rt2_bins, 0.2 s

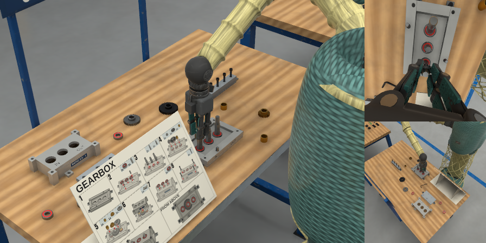R 589 -194 97, 0 0 -100, -96 29 0, 21. Base. Camera -147 1079 1242, 43 -68 -60, -85 -52 -2

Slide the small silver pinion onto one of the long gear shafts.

0 128 128 124 128 128 128 229 128 128 128
